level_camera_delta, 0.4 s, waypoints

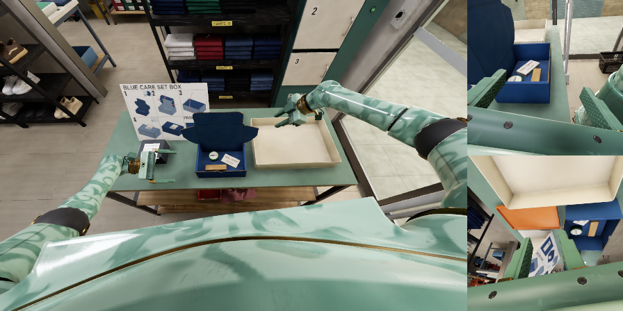R 192 513 469, -52 83 22, 0 26 -97, 39. L -258 597 287, 96 26 10, 3 28 -96, 110. Base. Camera 1545, 0 87 49, 100 0 0

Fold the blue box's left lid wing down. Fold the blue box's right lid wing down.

R489492454471493523500 L500500500 B500500500
